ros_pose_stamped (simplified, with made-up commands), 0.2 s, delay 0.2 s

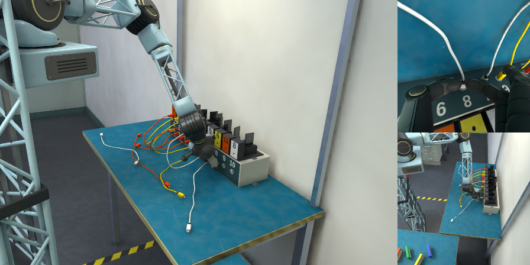R 688 -139 853, 59 9 -81, 28 91 30, 6, tips 0 -17 158, 30 95 176, 0 13 160, -30 95 176. Camera -370 -868 1493, 74 56 -37, 61 -79 4
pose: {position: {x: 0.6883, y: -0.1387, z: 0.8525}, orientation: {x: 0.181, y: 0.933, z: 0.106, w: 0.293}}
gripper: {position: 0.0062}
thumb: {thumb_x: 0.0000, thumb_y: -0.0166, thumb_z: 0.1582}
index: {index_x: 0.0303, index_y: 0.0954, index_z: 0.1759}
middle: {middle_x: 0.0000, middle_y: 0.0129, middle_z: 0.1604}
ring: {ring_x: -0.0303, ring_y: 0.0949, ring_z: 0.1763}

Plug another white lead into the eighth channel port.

pose: {position: {x: 0.6927, y: -0.1398, z: 0.8506}, orientation: {x: 0.173, y: 0.934, z: 0.108, w: 0.292}}
gripper: {position: 0.0000}
thumb: {thumb_x: 0.0000, thumb_y: -0.0026, thumb_z: 0.1503}
index: {index_x: 0.0303, index_y: 0.0969, index_z: 0.1754}
middle: {middle_x: 0.0000, middle_y: -0.0082, middle_z: 0.1469}
ring: {ring_x: -0.0303, ring_y: 0.0969, ring_z: 0.1748}
